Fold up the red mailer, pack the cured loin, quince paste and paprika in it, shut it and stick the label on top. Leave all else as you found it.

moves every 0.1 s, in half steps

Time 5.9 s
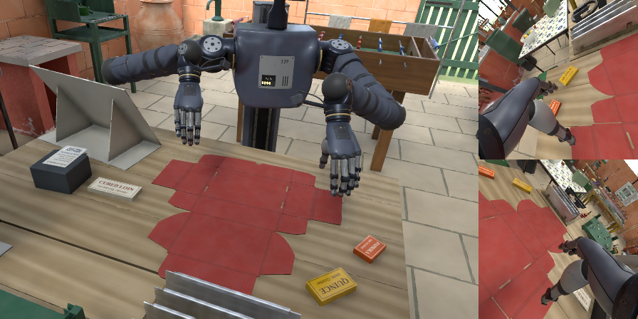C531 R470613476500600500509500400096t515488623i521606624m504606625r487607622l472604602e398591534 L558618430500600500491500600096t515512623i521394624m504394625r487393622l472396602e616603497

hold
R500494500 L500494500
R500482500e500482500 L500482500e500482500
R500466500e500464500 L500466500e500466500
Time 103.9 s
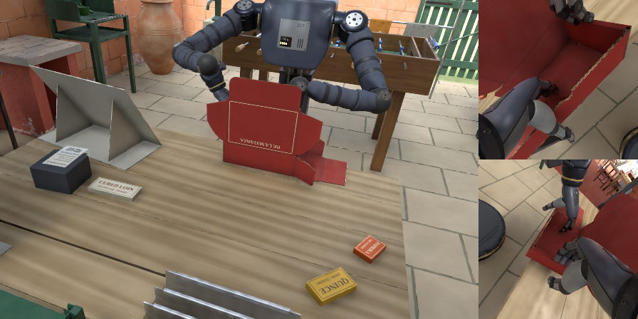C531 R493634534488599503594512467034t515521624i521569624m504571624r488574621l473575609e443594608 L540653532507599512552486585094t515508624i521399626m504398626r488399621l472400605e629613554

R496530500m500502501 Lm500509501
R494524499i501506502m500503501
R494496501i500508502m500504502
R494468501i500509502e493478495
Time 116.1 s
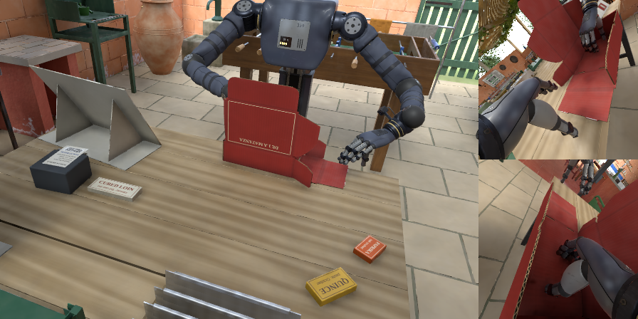C531 R518655524501600499582499442068t515506625i521588625m504589626r487589622l473588609e453604603 L597643493468594488588534532096t521506625i521394624m504391626r487390621l471395602e665609575

Rt499497499m500498500l500502500 Lt491503499i500505502m500506500r500506501l501502501
Rt500502500i500498500 L477500487500504500500t496490500i500513501m500511500r500512500l501507504
Rt500506500i500496500 L447500471500508502500t498486501i500515501m500512500r500512500l501508504
Rt501505500i500497500 L430498463500510502500t499489500i500511500m500511500r500512500
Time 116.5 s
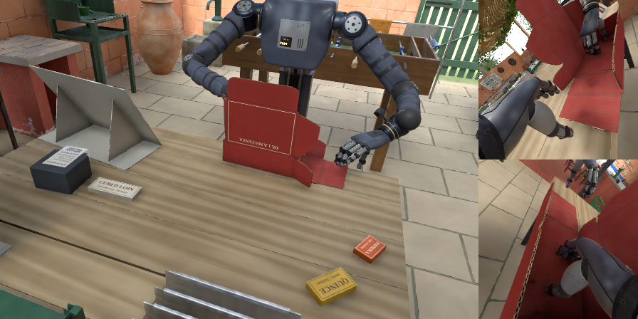C531 R518655524500600499582499442066t515506624i521585625m504589625r487589622l473591609e453604603 L590642489466594490589535528077t515498625i521408626m504404626r488403622l472402606e661610571

Rt501504500i500499500 L428498463500510502500t500492500i500503500m500511500r500512500l501508503
Rt500503500i500502500 L432502461498508502500t500497500i500504500m500505500r500505500l500506503
Rt500502500 L438506462498506504500t500496500m500505500r500505500l500507503
Rt500501500m500498500 L451514460500506502500m500504500r500503500
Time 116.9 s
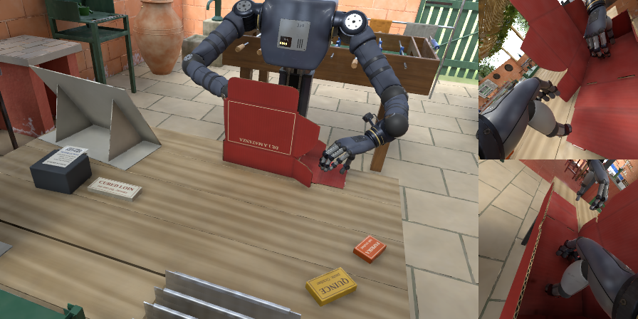C531 R518655524500600499582499442067t515506624i521586625m504590625r487589622l473590609e453604603 L575643481464593491590537522066t515493625i521413626m504411626r488412622l472410609e647612561

Ri500501500 L463522457i501500500m500501500r500503500
Rt500501500 L471528456t500502500m500501500r500501500
L479534457t500498500i500502500m500501500
Ri500501500 L488536470t500491500i499506500m500504500
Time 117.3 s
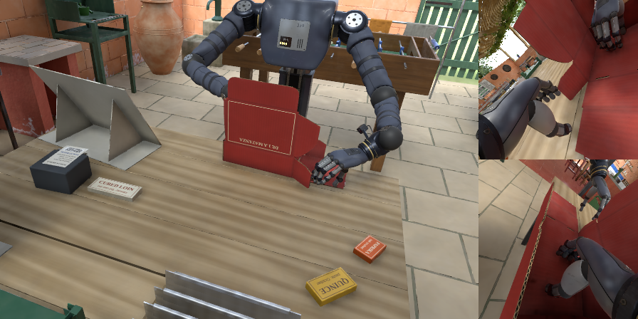C531 R518655524500600499582499443067t515506624i521586625m504590625r487589622l473590609e453604603 L570649472464593492590537521063t515492625i521414626m504413626r488414622l472412610e634611553

L497534492t501483499i499509500m500505499
Rt500500501 L505524509t500502500i500499500m500500499l500498499
L508510519m500498500
L507506521500500500500t500513500
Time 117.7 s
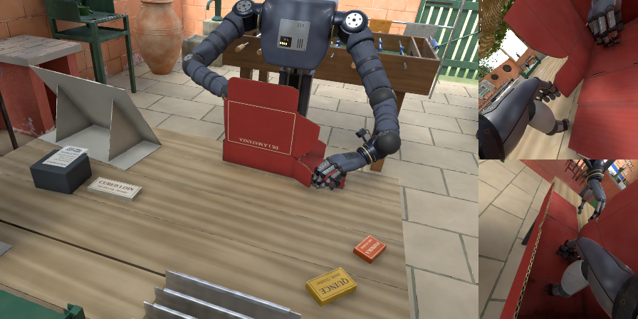C531 R518655525500600500582500443067t514506625i521587625m504590625r487589622l473590609e454604603 L571652474464593491590537521054t515484625i521416626m504415625r488414622l473413610e633612554

L508508519t500513500l499498499
Rt501501500 L506510519t500513499l499498499
R496518503500500500500t501503500i500499500m500498500 L504510521t501513499
L502510516t502513499l500498499
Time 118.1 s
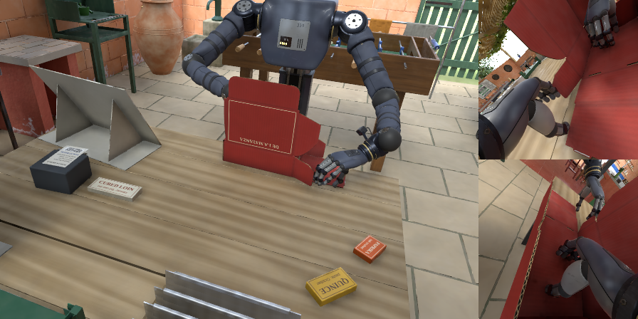C531 R518655525500600499582500443067t514505624i522586625m504588625r487589622l473590609e454604603 L572652478464593490590537521059t513489624i519417626m504414625r488414622l473415610e638614557

Lt503512500i503497500l499496499
Rt501503500 L498496504t504512500l499496499
Ri499501500 L496476501i503496499
Rt501503500 L505468521t504509500
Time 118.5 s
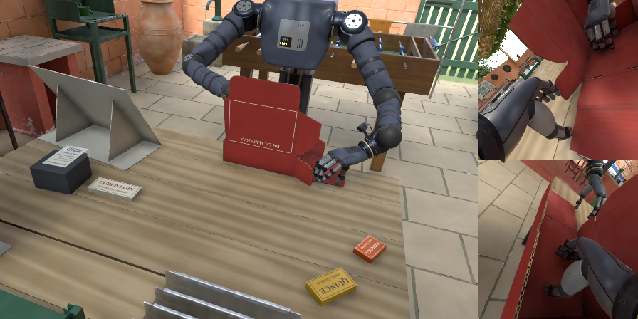C531 R518655525500600499582499443067t514504624i522586625m504588625r487589622l473590609e453604603 L572649479464593491590537521071t516500624i522414625m504414625r488414622l472411609e639614558

L520476551t501494501i499502500m500501500l500501500e562502538
Rt501502500 L530486570t499484501i499506501m500503500
L529486576t499476499i499510500m500505499
L527486576t499501500i500499500m500499500
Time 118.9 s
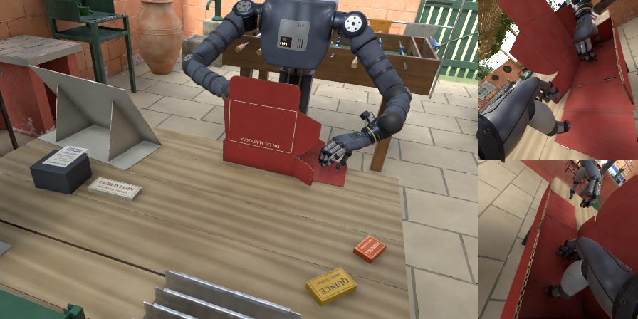C531 R518655525500600499582499443068t514504624i521586625m504588625r487589622l473590609e453604603 L578644494464593491590537521049t515483624i521421625m504418625r488414622l472412609e653614568

L527488572t500503500i500498500m500499500r500502500l500501500
L518494551t500509500i500494500m500497500r500501500l500499500
L506498519r499500500l500499500
Lm500499500r500499500
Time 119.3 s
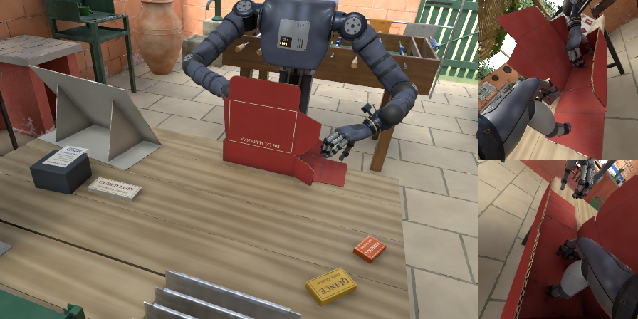C531 R518655525500600499582499443068t514504624i521586625m504588625r487589622l473590609e453604603 L582643504464593491590537521061t515492624i521415625m504415625r487415622l472411609e663613576

L499502496
hold
Lt508496501i500494500m500498501
Lt536477497i501478496m500486501r500493500l500499499
Lt553452483i503458486m500462497r498475498l498494498
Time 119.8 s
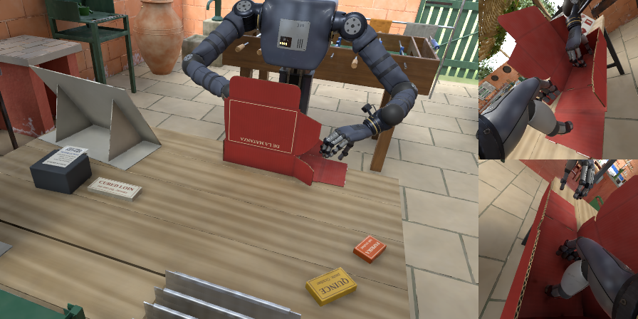C531 R518655525500600499582499443068t514504624i521586625m504588625r487589622l473590609e453604603 L582643504464593491590537521063t527487625i521407625m504411626r488413622l472412609e663613576

Lt546432465i505452475m500443483r496455487l492480489
Lt511427454i504468480m500454481r495453479l490473483
Lt486445463m501471481r497468480l491475481
Lt485472480i501493493m501488489
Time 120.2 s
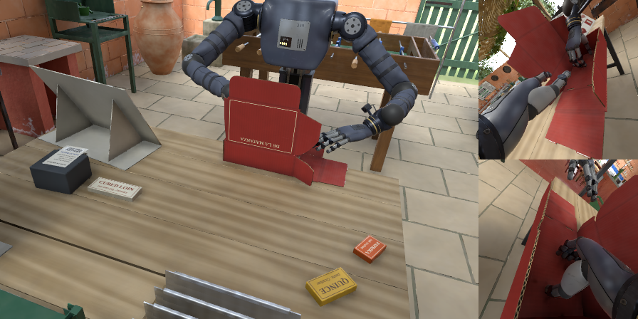C531 R518655525500600499582499443068t514504624i521586625m504588625r487589622l473590609e453604603 L582643503464593491590537521033t567406580i526361602m504353609r483361604l463385594e663613576

Lt492491494i501495495m500493494r499494494
L499504496t495498500m500497497l499496496
L502520468500502498500i500499498r500498498
L509542431501504494500t499500500i500499498m500499498
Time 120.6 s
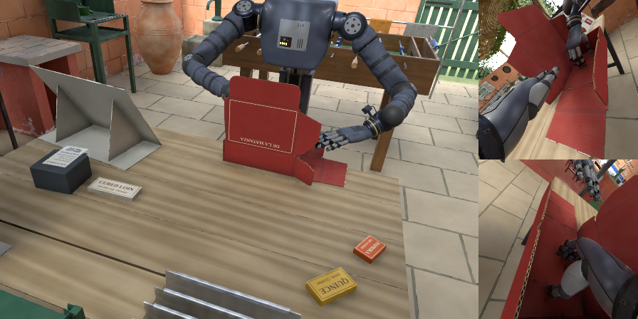C531 R518655525500600499582499443068t514504624i521587625m504588625r487589622l473590609e453604603 L582644501464593491591537521029t557397574i527357597m504348604r482355598l460377586e661613575

L509554408503506492500t500500499i500500499m500498498
L508556404501506492500t499500500
L505552412501506492500t499499500m500497497
L498548421501506492500m500498497
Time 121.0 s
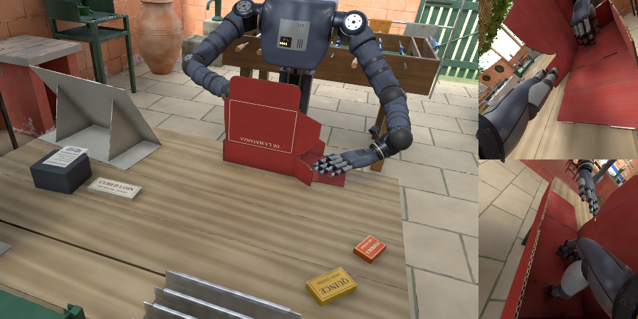C531 R518655525500600499582499443068t514504624i521586625m504588625r487589622l473590609e453604603 L584655484468595494593533517030t556396574i527357596m504346602r483355598l460377585e644613559

L484538436501508492500
L469528454501508494500m500498497
L457518471499508494500i500501501m500498498
L452512482499508494500i500500501
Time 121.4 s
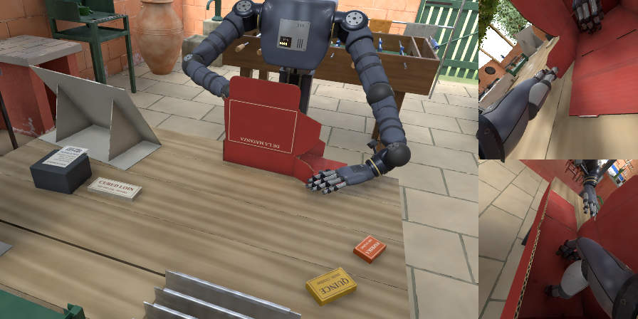C531 R518655525500600499582499443068t514504624i521586625m504587625r487589622l473590609e453604603 L578662471472596497595528510029t556396574i527357597m504347603r483355598l460377585e625605546

L485506506501508494500m500498497
L535504541500508496500
L553506557m500501500
L537504557500502498500i500500499m500501501
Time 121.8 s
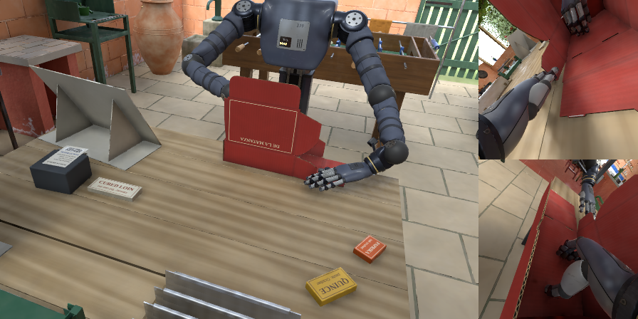C531 R518655525500600499582499443068t515504624i521587625m504587625r487589622l473590609e453604603 L581663478475597498597525505030t556396574i527357597m504346601r483355598l460377585e633610552

L519502555500502496500i500501501e567522547
L513502554500500496500i500500499e561514544
L503500559503500494500
L486496567503500490500
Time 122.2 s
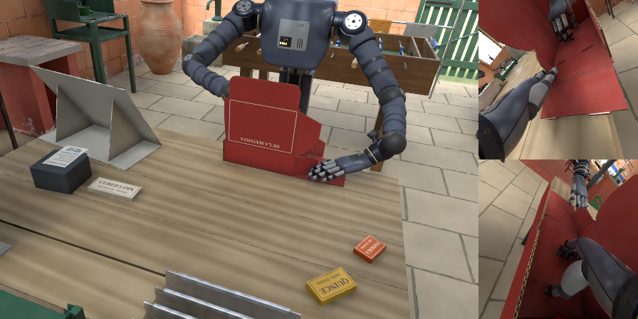C531 R518655525500600499582499443068t515504624i521587625m504587625r487589622l473590609e453604603 L584663491479598498598521505029t556396574i526357597m504346602r483355598l460377585e646614562

L470494577502502486500
L461494584502504486500i502500501
L447490570502506486500i503501501
L430486548500506484500i502500500
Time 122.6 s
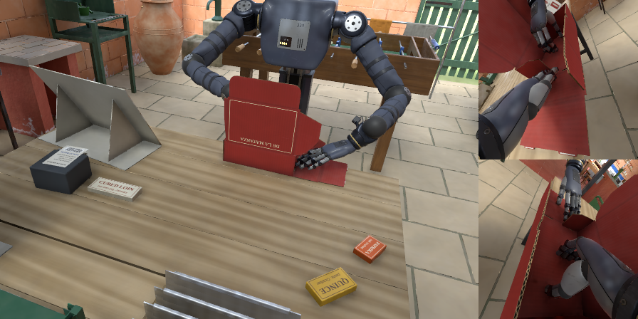C531 R518655525500600499582499443068t515504624i521587625m504587625r487589622l473590609e453604603 L577661508489599499599511503029t556396574i527357597m504347602r483355598l460377585e653614568

L422490527500506484500i500500499
L426496515502508486500i499499499
L433504508501506490500r500499499
L439512503
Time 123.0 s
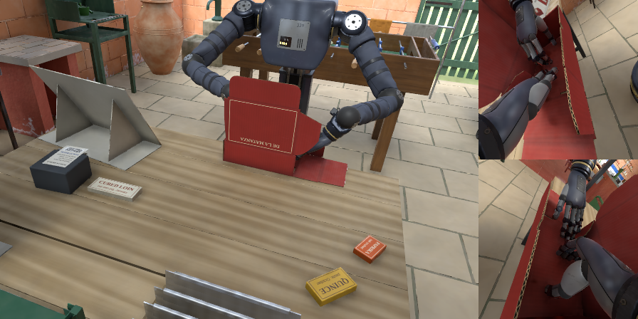C531 R518655525500600499582499443068t515504624i521587625m504587625r487589622l473590609e453604603 L561660513500600500600500499029t556396574i527357596m504347602r483355598l460377585e643616562

L458512499500502500500
L480508496l500503503
L513500494500500502500l499500499
L545496491501500504500l500502501
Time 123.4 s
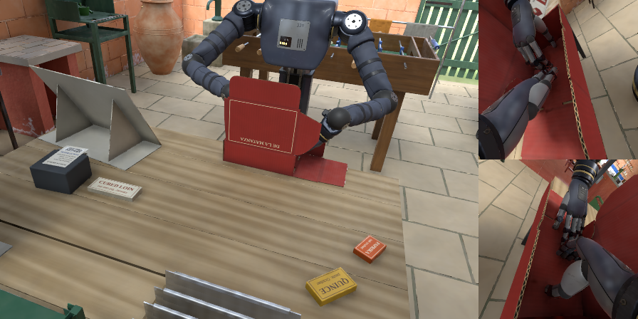C531 R518655525500600499582499443068t515504624i521587625m504587625r487589622l473590609e453604603 L557661513500600500600500498029t556396574i527357597m504346601r483354597l461379588e639617561

L564492490501500506500l499499498
L566492490501500508500l499498498
L571494481501502510500r499501501l499498498
L581500468501506510500r499500500
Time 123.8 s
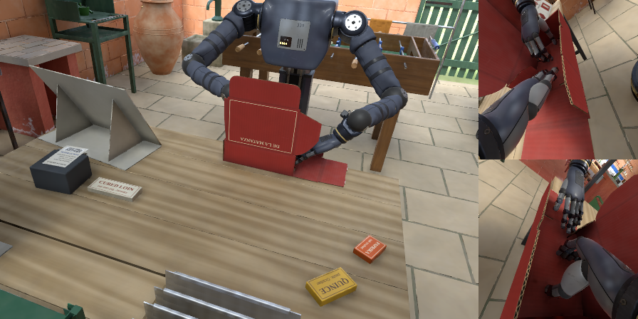C531 R518655525500600499582499443068t515504624i521587625m504587625r487589622l473590609e453604603 L571659510493600500600507497029t556396574i527357597m504346602r483355597l460377585e650614565

L570506454501506510500
L547510447501502510500r500501500
L523508461501500506500r500500499
L506504483r500501500
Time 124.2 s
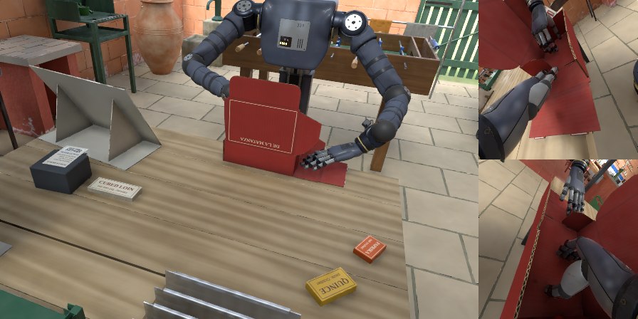C531 R518655525500600499582499443068t515504624i521587625m504587625r487589622l473590609e453604603 L582660501486599501599514495029t556396574i527357597m504346602r482356598l460377585e650613564

hold
hold
hold
Lr500499500
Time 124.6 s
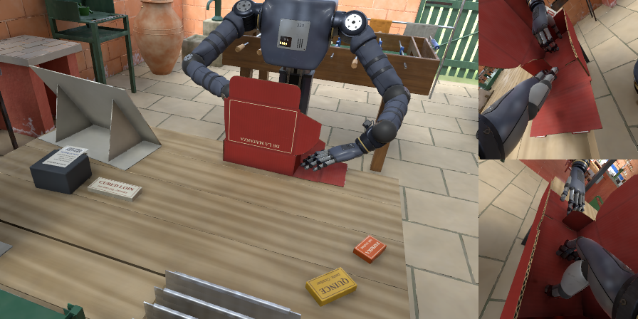C531 R518655525500600499582499443068t515504624i521587625m504587625r487589622l473590609e453604603 L582660500486599500599514495029t556396574i527357597m504346602r482356597l460377585e650613564

L510500503
L542494517500498502500
L573488531
L584486539501498504500
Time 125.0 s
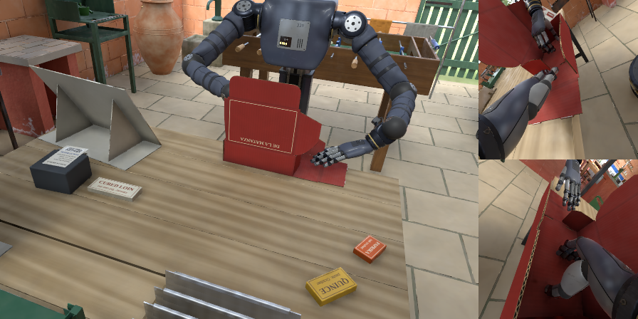C531 R518655525500600499582499443068t515504624i521587625m504587625r487589622l473590609e453604603 L594658506485599500599515496029t556396574i527357597m504346602r482355597l460377585e658611569

L579488542501496504500
L569492547
L556494553502498500500e562460550
L534500567
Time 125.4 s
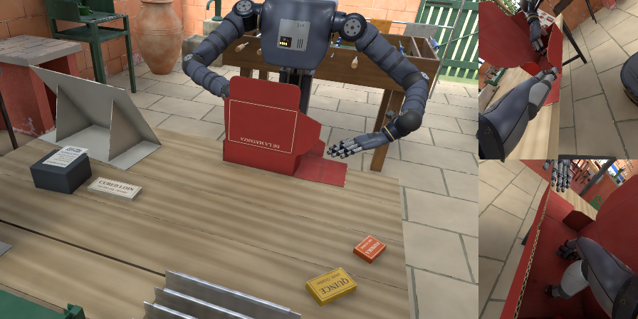C531 R518655525500600499582499443068t515504624i521587625m504587625r487589622l473590609e453604603 L608656517483599500599517498029t556396574i527357597m504346602r482355597l460377585e673604581

L515506578
L501510589500500498500
L492512594500500496500
L488514597502500496500
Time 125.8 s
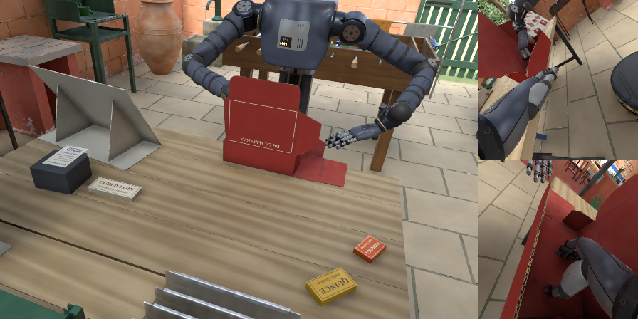C531 R518655525500600499582499443068t515504624i521587625m504587625r487589622l473590609e453604603 L608658537485599499599515498029t556396574i527357597m504346602r482355597l460377585e683594592

L484512583e525454527
L465506540500500498500e504490500
L449502502
L441500487
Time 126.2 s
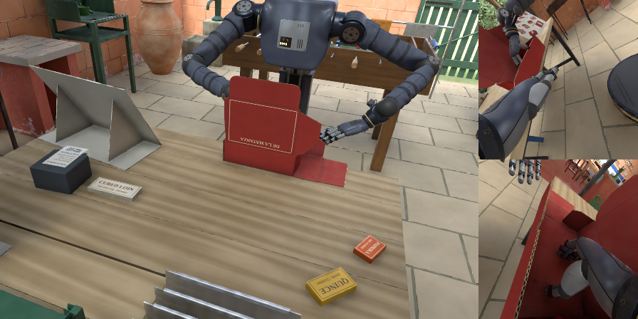C531 R518655525500600499582499443068t515504624i521587625m504587625r487589622l473590609e453604603 L600659545487599500599513498029t556396574i527357597m504346602r482355597l460377585e685591594

L449498476502504498500
L469490440501510492500
L485480409498514486500
L489472412494514483500
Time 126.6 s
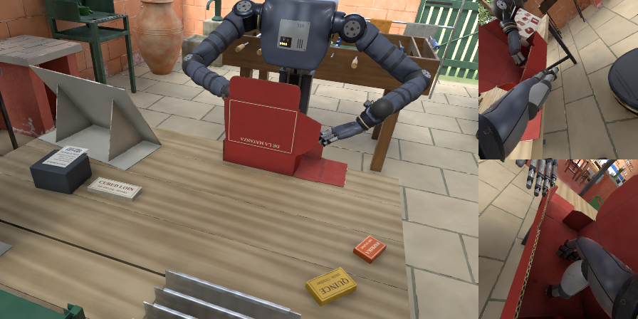C531 R518655525500600499582499443068t515504624i521587625m504587625r487589622l473590609e453604603 L594656531494600499599506490029t556396574i527357597m504346602r482355597l461377585e676602584

L487468426492514483500
L488468434490514483500r499499499
L484470438490512483500r498499499
L474474450488512484500r498499499
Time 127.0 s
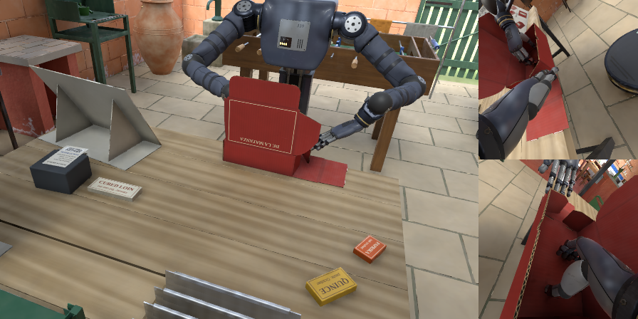C531 R518655525500600499582499443068t515504624i521587625m504587625r487589622l473590609e453604603 L591649517507599492598492480029t556396574i527357597m506347603r483355598l460377585e665605571

L464474463488514484500r498498497
L459474471488516484500r499499498
L457476475488516484500m498498498r500499498
L454482482490514487500
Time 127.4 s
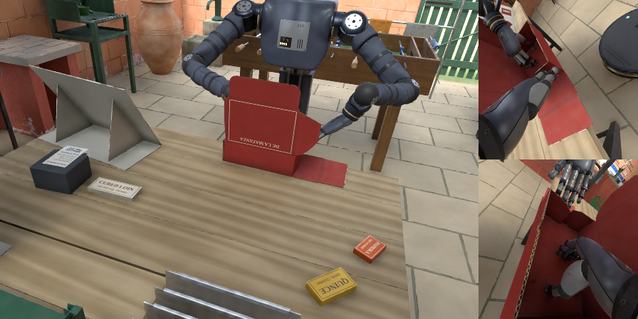C531 R518655525500600499582499443068t515504624i521587625m504587625r487589622l473590609e453604603 L583643511517597481593478470029t556396574i527357597m505347603r482356599l460377585e655605560

L451486490492512487500r500499498
L450488494491512489500m499498498r500498497
L450490498491514489500m500500499r500498497
L452494512495512489500m501501500
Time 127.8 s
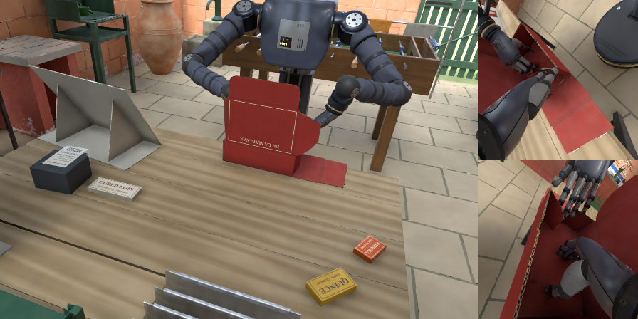C531 R518655525500600499582499443068t515504624i521587625m504587625r487589622l473590609e453604603 L572641510524593473587467462029t556396574i526358598m504346602r482357601l460377585e645605553

L459496525497508494500i501498498
L474500531498504498500m501500500r500497497
L490502531i501498498
L497502524r500497497
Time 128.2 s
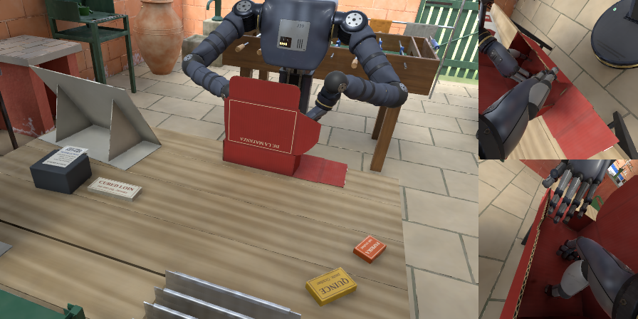C531 R518655525500600499582499443068t515504624i521587625m504587625r487589622l473590609e453604603 L568640516525593472585465461029t556396574i526356597m505347601r482355598l460377585e641606553

L506502503i501499499r500498497
L524504465503496504500
L543506443505492509500i502499498
L551508464505490511500i502499498r500499498
